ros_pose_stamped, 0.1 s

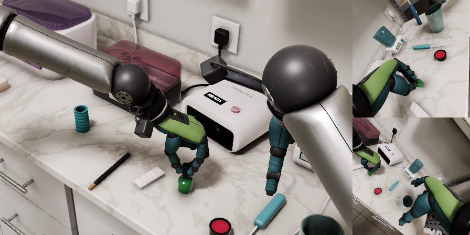R 516 -149 265, 0 0 -100, 98 21 0, 96, tips 15 -12 123, 23 106 124, 6 106 125, -10 41 66, -21 39 60. L 588 83 65, 0 -1 -100, -73 68 -1, 6, tips 15 -35 124, 24 -56 125, 5 -57 124, -10 -42 56, -22 -42 51. Camera 21 -349 709, 63 51 -59, 64 -77 2
right_pose: {position: {x: 0.5163, y: -0.1487, z: 0.2646}, orientation: {x: 0.627, y: 0.779, z: 0.000, w: 0.000}}
right_gripper: {position: 0.0960}
right_thumb: {thumb_x: 0.0150, thumb_y: -0.0123, thumb_z: 0.1230}
right_index: {index_x: 0.0232, index_y: 0.1055, index_z: 0.1243}
right_middle: {middle_x: 0.0061, middle_y: 0.1063, middle_z: 0.1253}
right_ring: {ring_x: -0.0097, ring_y: 0.0405, ring_z: 0.0665}
right_little: {little_x: -0.0215, little_y: 0.0389, little_z: 0.0596}
left_pose: {position: {x: 0.5876, y: 0.0826, z: 0.0646}, orientation: {x: 0.397, y: -0.918, z: 0.004, w: 0.002}}
left_gripper: {position: 0.0059}
left_thumb: {thumb_x: 0.0150, thumb_y: -0.0354, thumb_z: 0.1240}
left_index: {index_x: 0.0238, index_y: -0.0555, index_z: 0.1251}
left_middle: {middle_x: 0.0054, middle_y: -0.0569, middle_z: 0.1242}
left_ring: {ring_x: -0.0105, ring_y: -0.0419, ring_z: 0.0562}
left_little: {little_x: -0.0222, little_y: -0.0421, little_z: 0.0508}

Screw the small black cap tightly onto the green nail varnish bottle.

right_pose: {position: {x: 0.5166, y: -0.1484, z: 0.2644}, orientation: {x: 0.627, y: 0.779, z: 0.000, w: 0.000}}
right_thumb: {thumb_x: 0.0149, thumb_y: -0.0120, thumb_z: 0.1231}
right_index: {index_x: 0.0226, index_y: 0.1056, index_z: 0.1243}
right_middle: {middle_x: 0.0054, middle_y: 0.1063, middle_z: 0.1253}
right_ring: {ring_x: -0.0097, ring_y: 0.0407, ring_z: 0.0665}
right_little: {little_x: -0.0205, little_y: 0.0385, little_z: 0.0601}
left_pose: {position: {x: 0.5867, y: 0.0827, z: 0.0607}, orientation: {x: 0.285, y: -0.959, z: 0.004, w: 0.002}}
left_gripper: {position: 0.0000}
left_thumb: {thumb_x: 0.0170, thumb_y: -0.0526, thumb_z: 0.1173}
left_index: {index_x: 0.0216, index_y: -0.0463, index_z: 0.1215}
left_middle: {middle_x: 0.0054, middle_y: -0.0491, middle_z: 0.1211}
left_ring: {ring_x: -0.0106, ring_y: -0.0421, ring_z: 0.0561}
left_little: {little_x: -0.0215, little_y: -0.0414, little_z: 0.0512}
